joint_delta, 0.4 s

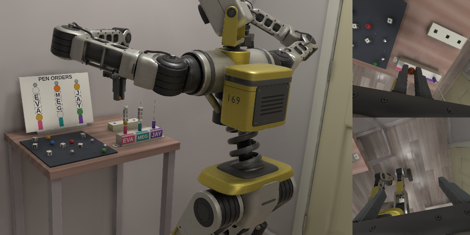R joints 110 72 -71 128 -59 115 -116, 278 -275 271, 0 0 -100, 0 -100 0, 110. L joints 106 40 -98 105 102 -89 75, 427 151 156, 0 0 -100, 19 -98 0, 14. Torso joints 377. Base. Camera -796 860 501, 75 -60 -28, -61 -79 6

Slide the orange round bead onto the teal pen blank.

R500500500501499499500500 L532444524574545502548486 B500500500
